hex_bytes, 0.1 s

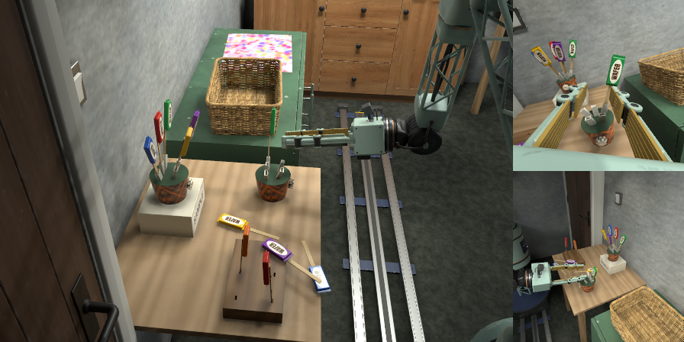R 104 732 1105, -97 17 16, 22 36 91, 54. Base. Camera 1687, 0 61 80, 100 -1 0

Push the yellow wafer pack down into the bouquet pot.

7AF74B85878A7377D5B16800800800
